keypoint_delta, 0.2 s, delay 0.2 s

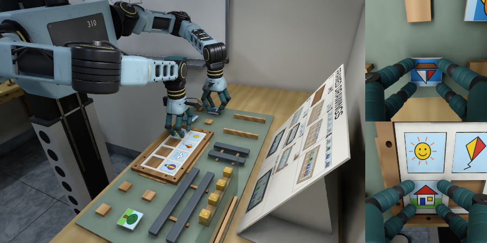R -47 458 722, 0 100 0, -47 0 -88, 27, tips 19 -22 131, 19 21 130, -19 21 131, -19 -21 131. L 96 455 871, 0 100 0, -85 0 53, 26, tips 19 21 131, 19 -21 131, -19 -21 131, -19 22 131. Base. Camera 492, -4 50 86, 100 9 0

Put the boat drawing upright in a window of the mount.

R493480478507499506493499494t500496501i500504500m500504500r500496500 L500501500513500492487500508t500493498i500510496m500510496r500491497 B500500500
